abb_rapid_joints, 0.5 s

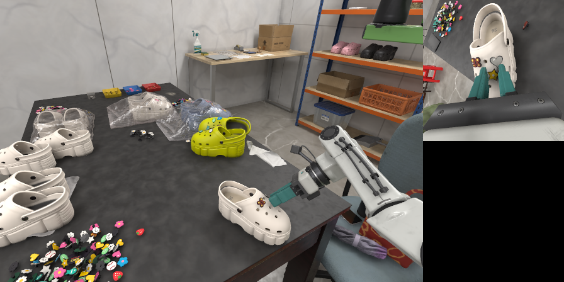R joints -120 60 128 142 4 -92 123, 561 238 104, 38 63 -68, 56 -74 -37, 23. Torso joints 474. Camera 224 645 579, 76 -43 -49, -49 -87 0
MoveAbsJ [-120.3,60.1,128.0,142.1,4.2,-92.4,123.3], vmax, fine, tool0;
g_MoveTo 23.2;
Set_torso [473.7];

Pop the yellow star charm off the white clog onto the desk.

MoveAbsJ [-120.7,59.7,126.4,144.0,2.3,-94.3,124.8], vmax, fine, tool0;
g_MoveTo 0.1;
